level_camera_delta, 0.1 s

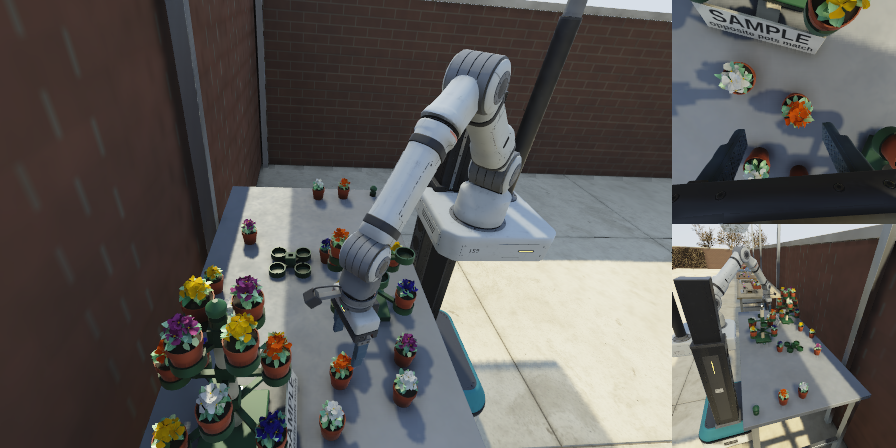R 66 590 455, -4 100 -1, -40 -1 92, 78. Base. Camera 1506, 4 55 83, 100 -7 0

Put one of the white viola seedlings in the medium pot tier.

R489529455500515497500 B500500500
